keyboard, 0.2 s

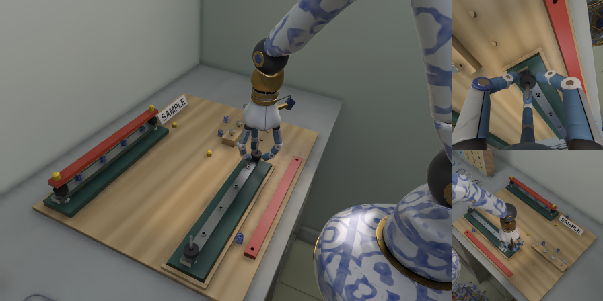R 107 496 648, 0 100 0, 9 0 -100, 34, tips 0 -25 146, 22 12 146, -21 13 146. Base. Camera 564, 4 61 79, 100 -6 0

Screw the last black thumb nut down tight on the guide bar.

-
